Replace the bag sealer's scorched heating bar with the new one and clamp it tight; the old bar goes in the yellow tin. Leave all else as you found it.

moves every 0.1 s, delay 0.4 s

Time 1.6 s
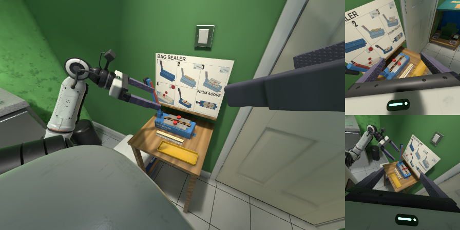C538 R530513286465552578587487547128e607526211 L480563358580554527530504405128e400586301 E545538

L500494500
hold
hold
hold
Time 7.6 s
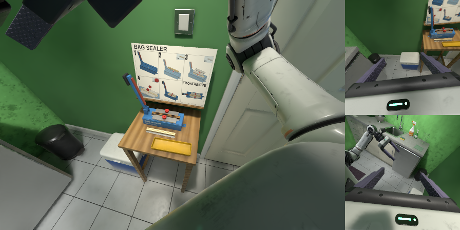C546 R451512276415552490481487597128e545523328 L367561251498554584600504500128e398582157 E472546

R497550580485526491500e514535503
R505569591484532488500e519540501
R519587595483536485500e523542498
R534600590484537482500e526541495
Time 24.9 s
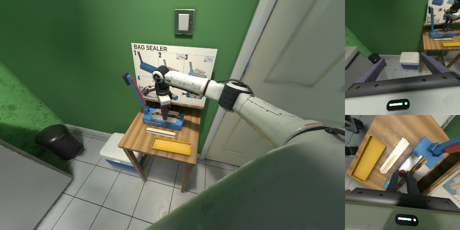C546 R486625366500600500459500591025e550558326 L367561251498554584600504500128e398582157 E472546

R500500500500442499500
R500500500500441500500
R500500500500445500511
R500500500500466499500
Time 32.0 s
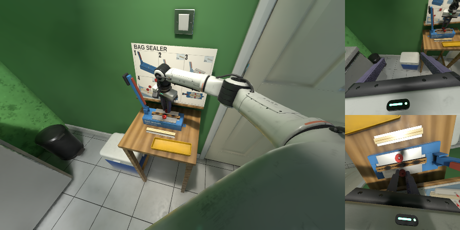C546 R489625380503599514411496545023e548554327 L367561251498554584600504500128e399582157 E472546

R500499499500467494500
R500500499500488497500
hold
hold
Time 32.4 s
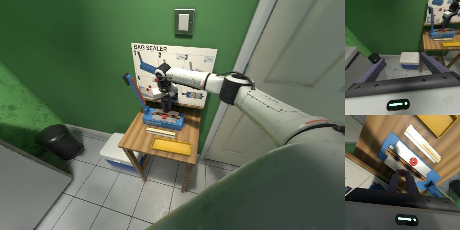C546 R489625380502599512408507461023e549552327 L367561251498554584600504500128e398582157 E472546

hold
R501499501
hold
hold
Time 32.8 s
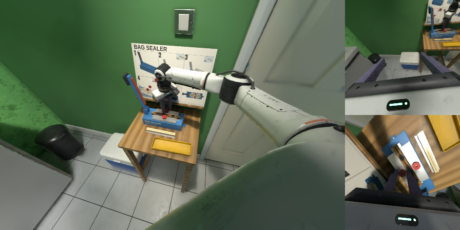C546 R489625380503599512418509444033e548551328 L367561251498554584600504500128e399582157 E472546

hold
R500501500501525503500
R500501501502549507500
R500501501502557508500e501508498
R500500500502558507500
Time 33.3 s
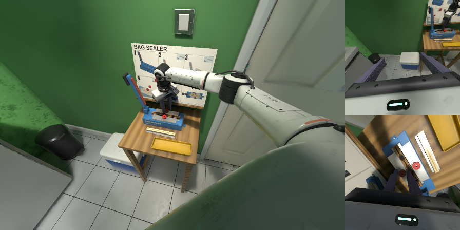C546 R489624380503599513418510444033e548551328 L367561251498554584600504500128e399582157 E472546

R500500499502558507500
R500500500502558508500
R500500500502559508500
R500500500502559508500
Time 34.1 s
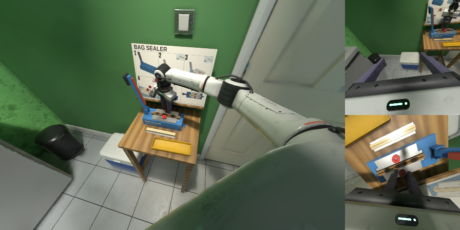C546 R489625380503599513437492577033e548555327 L367561251498554584600504500128e399583157 E472546

R500500500503558508500e500510497
R500500500504558508500
R499501500504558508500
R500500501505558508500
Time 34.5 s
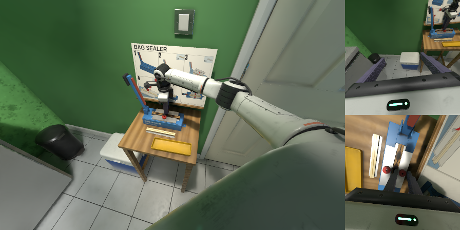C546 R489625380504599513521487597033e547557326 L367561251498554584600504500128e399583157 E472546

R500500500505558509500
R500500500504558509500
R501500500503558509500
R500500500502558510500
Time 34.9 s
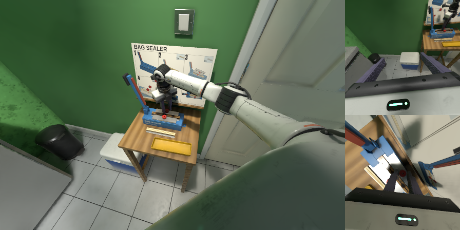C546 R489625380503599515589490544033e547561325 L367561251498554584600504500128e399582157 E472546

R500500500501558510500
R500500500500554509467
R500500500500533506500
R500500499500511502500
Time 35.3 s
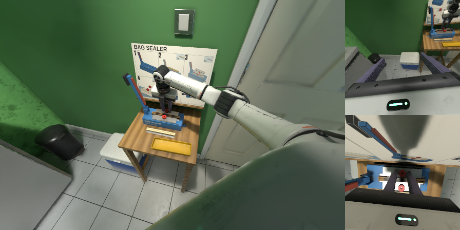C546 R489625380505598518591503458033e547564324 L367561251498554584600504500128e399583157 E472546

hold
R500500500500496499500
R500500500500475495500e501501499
R500500500500453492500
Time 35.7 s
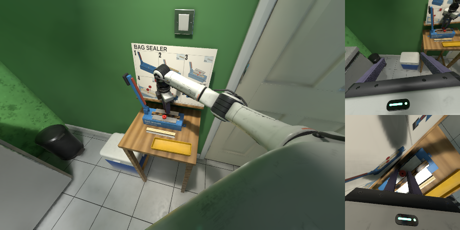C546 R489625380504599515539512409026e545566323 L367561251498554584600504500128e399582157 E472546

R500500500499444490500
R500500500498443490500
R500500500497442490500
R500500500496442490500
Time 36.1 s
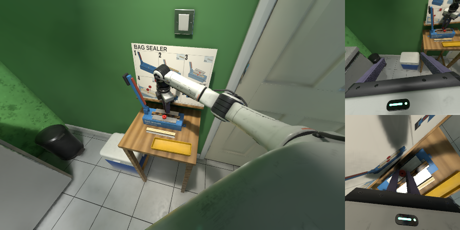C546 R489624380504599516553511416025e545566323 L367561251498554584600504500128e399582157 E472546

R500500500495442491500
R500500500495442491500
R500500500497442491500
R500500500498442491500
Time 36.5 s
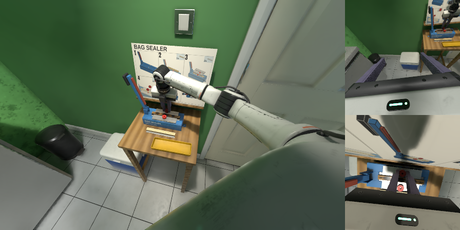C546 R489624380504598517599498486024e547563324 L367561251498554584600504500128e398582157 E472546

R500500500498441491500
R500500500499441491500
R500500500499442491500
R500500500499442491500
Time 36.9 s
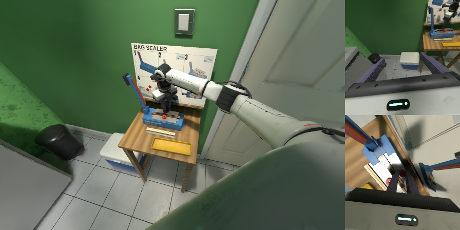C546 R489624380502599514573489567024e548559326 L367561251498554584600504500128e398582157 E472546

R500500500499442492500
R500500500498442492500
R500500500498442492500
R500500500498441492500e500499500
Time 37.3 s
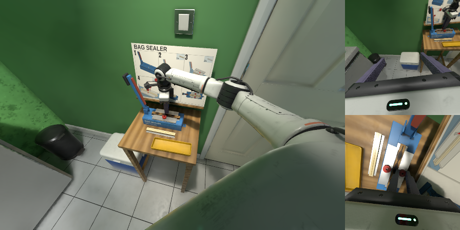C546 R489624380503599513492488599024e548556326 L367561251498554584600504500128e398582157 E472546

R500500500498441492500
R500500500498442491500
R500500500498442491500
R500499500498446491510
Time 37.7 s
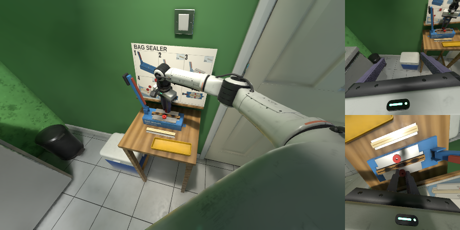C546 R489624380503599513418495556023e548553327 L367561251498554584600504500128e398582157 E472546

R500499500500466494500
hold
hold
R500500500500500499500
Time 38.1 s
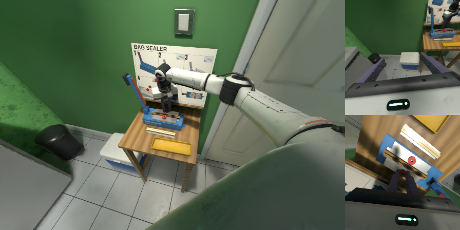C546 R489625380502599513404506471023e549552327 L367561251498554584600504500128e398582157 E472546

hold
hold
R501500500501525503500
R501501500502550506500
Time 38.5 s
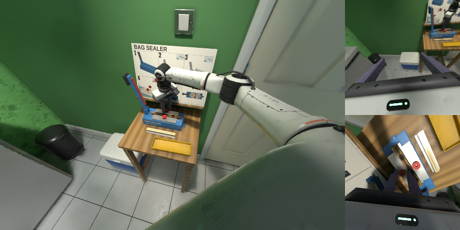C546 R489624380503599513418510444033e548551328 L367561251498554584600504500128e399582157 E472546

R501501500502558507500
R500500500502558508500
R500500500502558508500
R500500500502558508500
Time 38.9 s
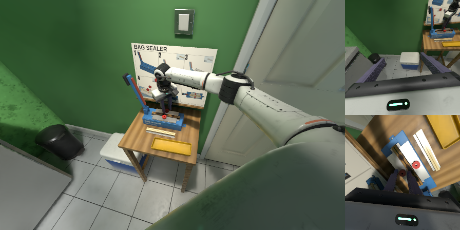C546 R489624380503599513410508457033e548551328 L367561251498554584600504500128e399582157 E472546

R500500500502558508500
R500500500502558508500
R500501500502558508500e499508498
R500501500502558508500
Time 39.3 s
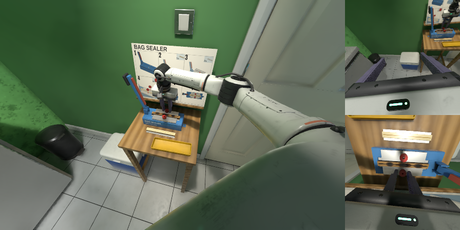C546 R489624380504599513409498542033e548553327 L367561251498554584600504500128e399582157 E472546

R500500500502558508500
R500499500502558507500
R500500500503558507500
R499500500504558508500
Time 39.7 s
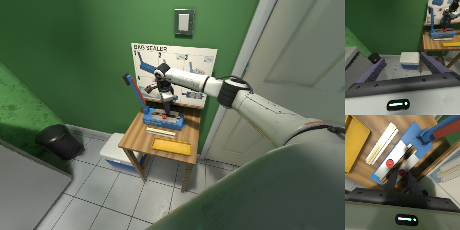C546 R489624380503599513476488596033e548556327 L367561251498554584600504500128e399582157 E472546

R500500500504558508500
R501500500504558508500e500511496
R500500500505558509500
R500501500505558509500
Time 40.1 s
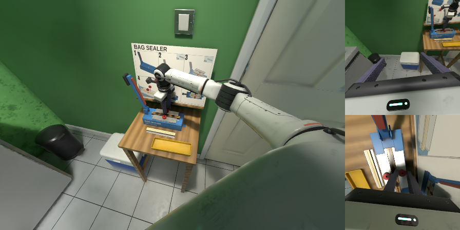C546 R489624380504599513561487578033e547558326 L367561251498554584600504500128e399582157 E472546

R500500500504558509500
R500500500502558510500
R500500500501558510500
R500501500500554509467
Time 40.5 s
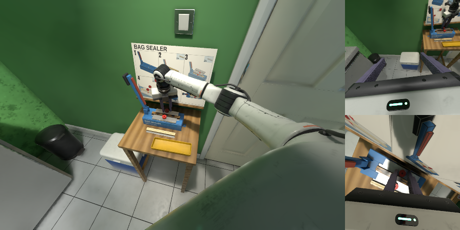C546 R489624380504599517600496502033e547562324 L367561251498554584600504500128e398582157 E472546

R500500500500533506500
R500500500500512502500
R500500500
hold
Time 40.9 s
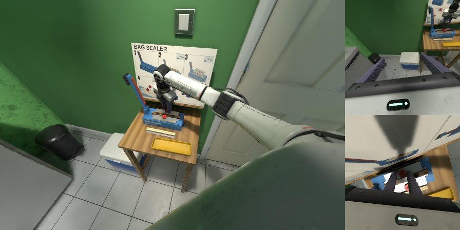C546 R490624380504599516564510424033e546565323 L367561251498554584600504500128e398582157 E472546

hold
R500500500500495499500
R500500500500475496500
R500500500500454492500
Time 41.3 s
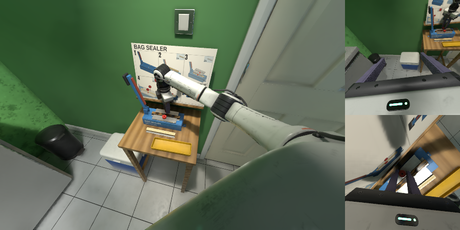C546 R490624380504599515537512408025e544566323 L367561251498554584600504500128e398582157 E472546

R500500499499444490500
R500500499498442490500
R500500499496442490500
R501499499495442490500
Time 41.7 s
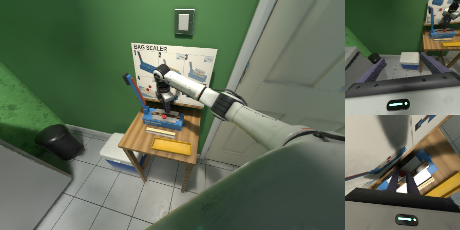C546 R490624380504599516553511416025e545565323 L367561251498554584600504500128e398582157 E472546

R501499500495442491500
R501499500495442491500
R501499500496442490500e496494501
R501499500497442490500
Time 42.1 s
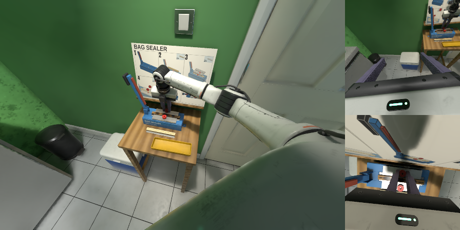C546 R489624380504598517599498486024e547562324 L367561251498554584600504500128e398582157 E472546

R501499500498442491500
R501499500499442491500
R501499500499442491500
R501500500499442492500
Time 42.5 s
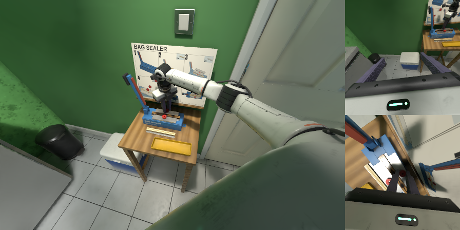C546 R489624380502599513573490568024e548559326 L367561251498554584600504500128e398582157 E472546

R501500500499441492500
R501500500499441492500
R501500500498442492500
R501500500498442492500
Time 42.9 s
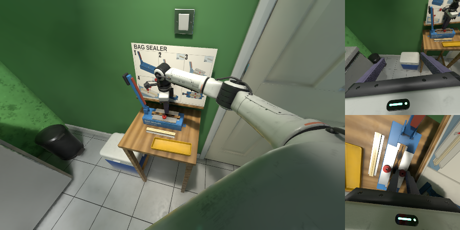C546 R489624380503599512493488599024e547556326 L367561251498554584600504500128e398582157 E472546

R501500500498442491500
R501500500498442491500
R501500500498442491500
R501500500498446491513
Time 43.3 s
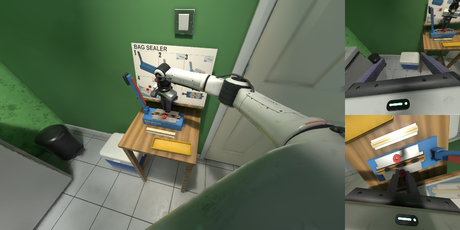C546 R489624380503599513417495556023e549553327 L367561251498554584600504500128e398582157 E472546

R501500500499466493500
hold
R501500500501498498500
hold
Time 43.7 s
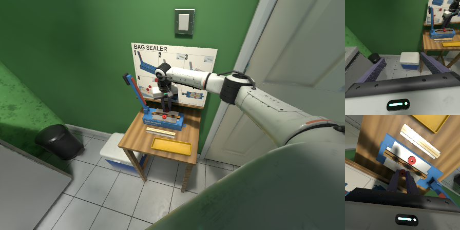C546 R489624380501599513404505471023e549551328 L367561251498554584600504500128e398582157 E472546

hold
hold
hold
hold
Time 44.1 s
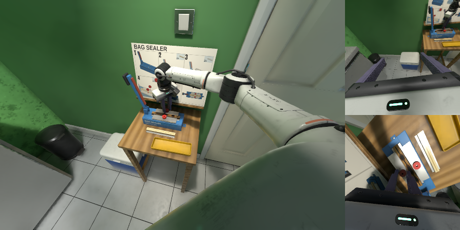C546 R490624380503599512418509444037e548550328 L367561251498554584600504500128e398582157 E472546

R501491498501524504494
R503483495503547509500e518501500
R508484491504554514500e531506500
R512492488503554517500
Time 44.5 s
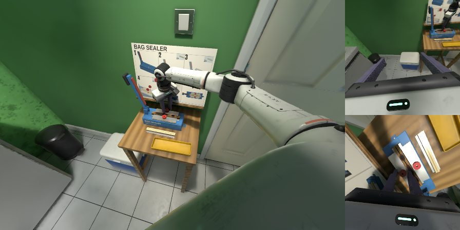C546 R490624380504599513418510444036e548550328 L367561251498554584600504500128e398582157 E472546

R514496486501554519500
R514498485499554520500
R516500487495554521500
R518502488489553522500
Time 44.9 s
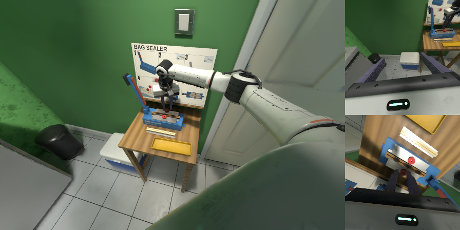C546 R491619378499599516400500496030e556551328 L367561251498554584600504500128e399582157 E472546

R521503491483551522500
R521505494480549521500
R518511495479544518500
R514517496481535513500
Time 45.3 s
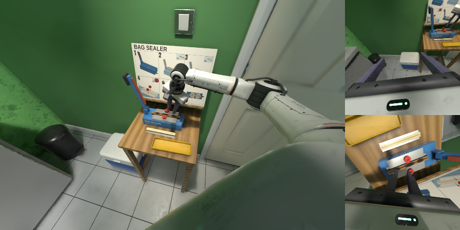C546 R498618372485596522433474570030e575556324 L367561251498554584600504500128e399582157 E472546

R507520498488520507500
R501518500496507503500
R499511500
R500504500
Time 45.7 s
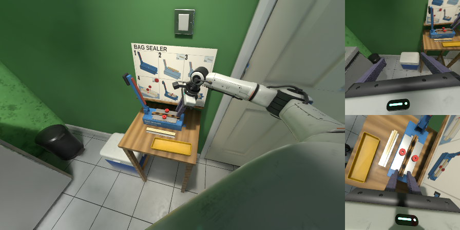C546 R506620369468594512506489599030e589559317 L367561251498554584600504500128e398582157 E472546

hold
hold
R500500500500500499470
hold
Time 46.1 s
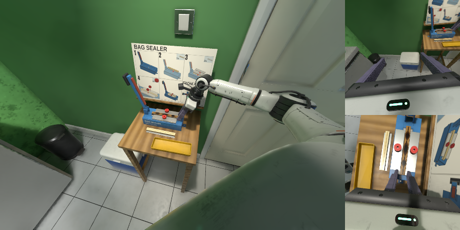C546 R508628368463593509525501597030e591562315 L367561251498554584600504500128e399582157 E472546

hold
hold
hold
hold
R500499500
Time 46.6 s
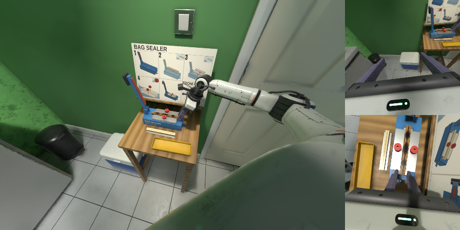C546 R508628368464593509524500597022e591562315 L367561251498554584600504500128e399582157 E472546

R500497500500499498500
R499495501500499497500
R499496500
R501498500500500499500
R503498499
R506499499
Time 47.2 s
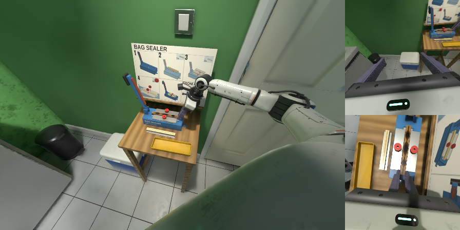C546 R508627368465593509524500597017e590561315 L367561251498554584600504500128e398582157 E472546

R511499498
R517499496
R525499494
R532498492
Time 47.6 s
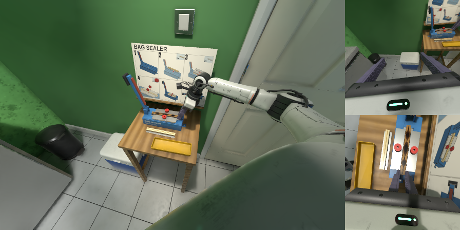C546 R508626368467594508524500597017e590561316 L367561251498554584600504500128e399582157 E472546

R536497491
R537496491499500499500
R538496491499500498500
R537494491499500498500
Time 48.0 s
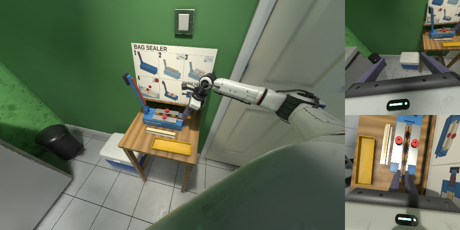C546 R516626366467594509524499597017e596559313 L367561251498554584600504500128e399582157 E472546

R534493491499500497500
R528490493499500494500
R521487495498500492500
R515486497497500492500
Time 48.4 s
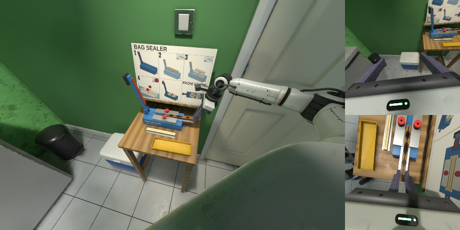C546 R532625362469595508524500597017e607553305 L367561251498554584600504500128e399582157 E472546

R510487498498500493500
R507487498499500495500
R506486498
R506488499
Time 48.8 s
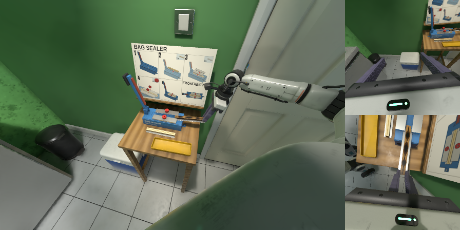C546 R545621359478597506524499597017e612547302 L367561251498554584600504500128e398582157 E472546

hold
hold
hold
R493502486503499503500
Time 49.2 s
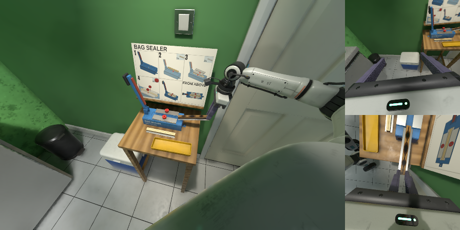C546 R548615358485599504524500597017e611547302 L367561251498554584600504500128e399582157 E472546

R486504471505498505500
R481507462506498506500
R477510461505498507500
R473514464502498507500
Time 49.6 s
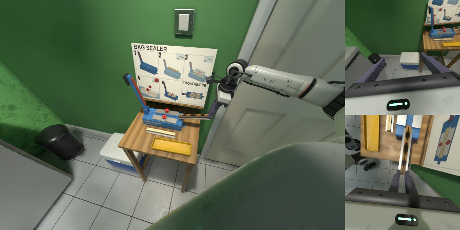C546 R549614358485599504523500597017e612546302 L367561251498554584600504500128e399582157 E472546

R470517468500498507500
R469520472498498506500
R469520475498499505500
R471519478498499504500
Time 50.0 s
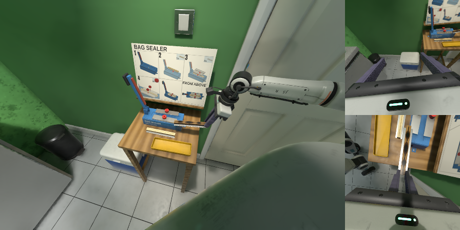C546 R541617344477597512521493597017e618540294 L367561251498554584600504500128e399582157 E472546

R474517481498499504500
R477514484498499504500
R481512486498499503500
R489507491499500502500
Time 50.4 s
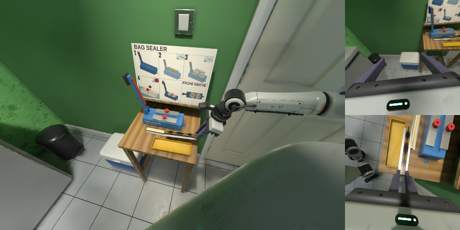C546 R528625331469594510520496598017e617545296 L367561251498554584600504500128e398582157 E472546

hold
hold
hold
R499506503
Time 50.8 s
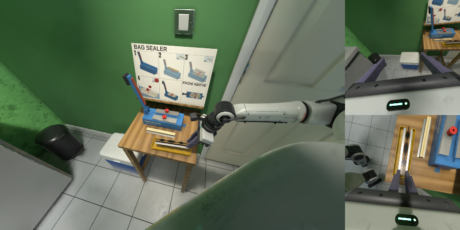C546 R518632324464593507518500598017e612552300 L367561251498554584600504500128e398582157 E472546

R499513505500500501500e496503503
R499515504
R500513502
R500511500
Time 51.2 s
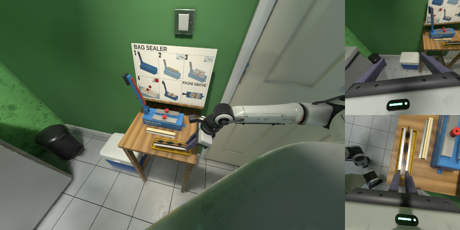C546 R517633323464593507519500598017e612553300 L367561251498554584600504500128e398582157 E472546

R500507500
R500504500
hold
hold
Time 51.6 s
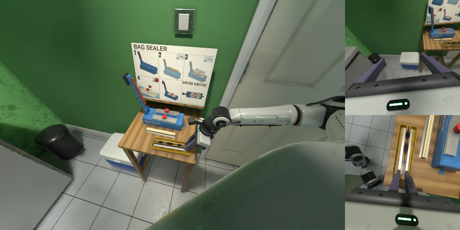C546 R516638324463593507519500598017e611555301 L367561251498554584600504500128e398582157 E472546

R500500500500500499515
hold
R500500500500500500500
hold
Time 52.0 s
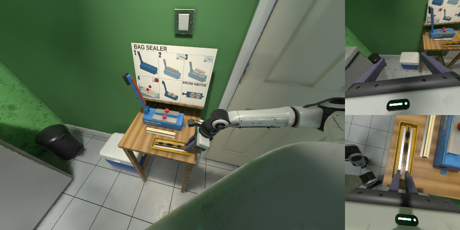C546 R516640324463593507519500598017e611555301 L367561251498554584600504500128e398582157 E472546

hold
hold
R499484503
R496470508502501499500
